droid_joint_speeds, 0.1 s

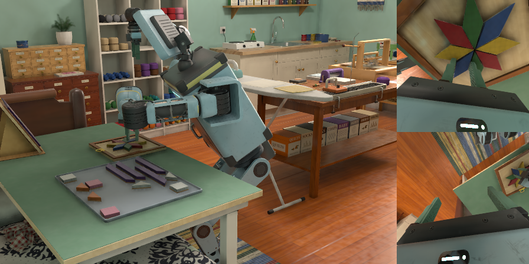R joints 52 128 17 108 140 -110 26, 293 -403 1196, 0 0 -100, 0 100 0, 110. L joints 117 6 -86 107 86 -95 -15, 383 -52 861, 0 0 -100, 90 -43 0, 32. Torso joints 338. Base. Camera 646 1889 1455, -28 -92 -28, -96 29 -1

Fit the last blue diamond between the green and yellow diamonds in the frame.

[0.00, 0.00, 0.00, 0.00, 0.00, 0.00, 0.00, 0.00, 0.00, 0.00, 0.00, 0.00, 0.00, 0.00, 0.00, 0.47, 0.000, 0.000, 0.000, 0.00]
